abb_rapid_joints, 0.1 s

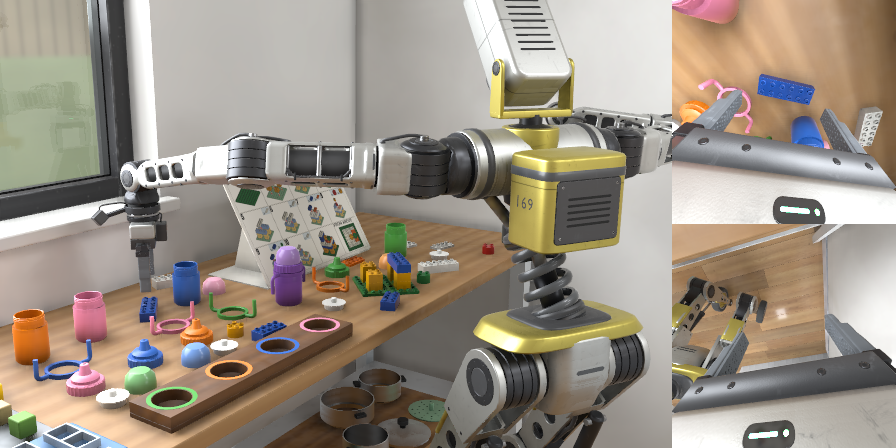R joints 93 79 -82 133 -82 98 24, 308 -289 169, 0 0 -100, 51 -86 0, 107. L joints 98 67 -118 41 -72 79 -133, 420 642 80, -1 0 -100, 97 -24 -1, 110. Torso joints 376. Base. Camera -1103 898 545, 89 -39 -23, -41 -91 0
T_ROB_R: MoveAbsJ [93.4,78.9,-82.3,132.8,-81.7,97.6,23.5], vmax, fine, tool0;
T_ROB_R: g_MoveTo 107.1;
T_ROB_L: MoveAbsJ [97.7,67.0,-117.9,40.7,-72.1,79.5,-132.7], vmax, fine, tool0;
T_ROB_L: g_MoveTo 110.0;
Set_torso [375.9];
Set_base [0.0,0.0,0.0];

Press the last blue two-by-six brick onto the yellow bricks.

T_ROB_L: MoveAbsJ [94.3,66.3,-117.3,39.2,-70.4,76.7,-133.7], vmax, fine, tool0;
